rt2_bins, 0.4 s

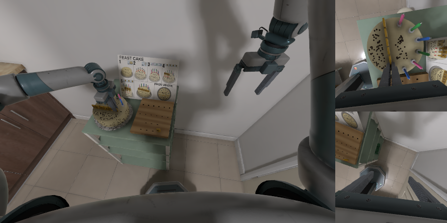R 491 -347 333, -1 0 -100, 0 -100 0, 128. L 606 291 112, 0 0 -100, 98 -22 0, 5. Base. Camera 129 -3 711, 59 -4 -81, -6 -100 0

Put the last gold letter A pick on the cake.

0 128 128 128 128 128 128 0 128 128 128 128 128 128 204 128 128 128
